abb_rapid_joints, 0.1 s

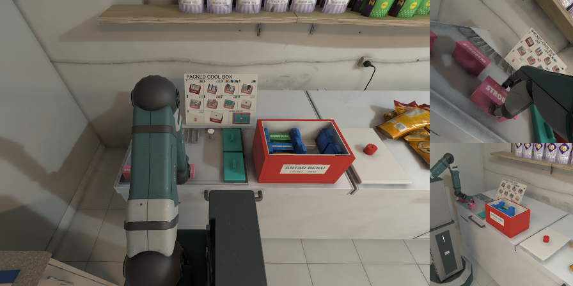R joints 88 48 133 -47 2, 89 -460 60, 3 -17 -98, -1 -99 17, 25, tips 15 18 124, 15 72 125, 6 44 69. Torso joints 755. Base. Head -90 48. Camera -60 93 865, 0 -67 -74, -100 0 0
MoveAbsJ [88.4,47.5,132.6,-47.1,2.4], vmax, fine, tool0;
g_MoveTo 25.1;
Set_thumb [15.2,17.8,124.4];
Set_index [15.3,72.2,124.9];
Set_middle [6.3,43.6,69.2];
Set_torso [755.0];
Set_base [0.0,0.0,0.0];
Set_head [-90.0,48.1];

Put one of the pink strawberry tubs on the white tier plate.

MoveAbsJ [88.4,41.9,134.8,-43.7,2.4], vmax, fine, tool0;
g_MoveTo 10.5;
Set_thumb [17.3,40.5,119.4];
Set_index [17.7,52.5,119.9];
Set_middle [6.3,43.6,66.2];
Set_base [-0.1,0.0,0.0];
